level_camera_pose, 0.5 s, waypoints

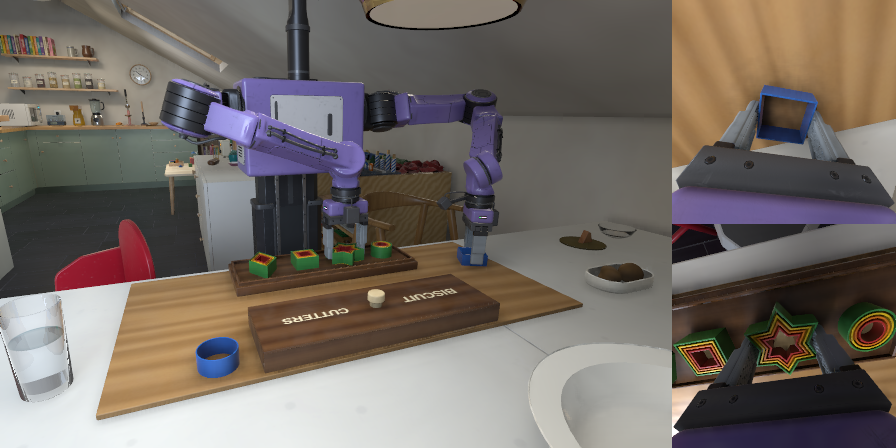R 23 314 876, 0 100 0, 93 0 36, 71. L 346 336 921, 0 100 1, 9 -1 100, 64. Base. Camera 366, 0 27 96, 100 -1 0
R506578469500600500593500536071 L586584480500600501509499600064 B500500500

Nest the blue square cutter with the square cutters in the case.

R506571468500600500594500535081 L586576480500600500510500599058
